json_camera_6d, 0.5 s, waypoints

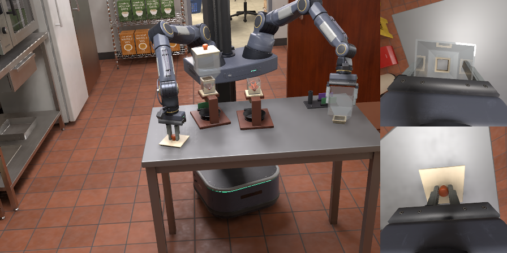R -70 47 1896, 8 89 44, -92 -10 37, 23. L 657 -108 1902, -9 100 4, -93 -10 36, 100. Base. Camera 1701, -8 -89 -44
{"right": {"position": [-0.070, 0.047, 1.896], "rotation": [-0.380, 0.438, -0.815, -0.921, -0.102, 0.375], "gripper": 0.023}, "left": {"position": [0.657, -0.108, 1.902], "rotation": [-0.366, 0.002, -0.930, -0.926, -0.095, 0.364], "gripper": 0.100}, "base": [0.000, 0.000, 0.000]}

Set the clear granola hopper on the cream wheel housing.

{"right": {"position": [-0.070, 0.047, 1.896], "rotation": [-0.380, 0.439, -0.815, -0.922, -0.102, 0.375], "gripper": 0.014}, "left": {"position": [0.638, -0.161, 1.878], "rotation": [-0.337, 0.007, -0.941, -0.939, -0.079, 0.336], "gripper": 0.095}, "base": [0.000, 0.000, 0.000]}
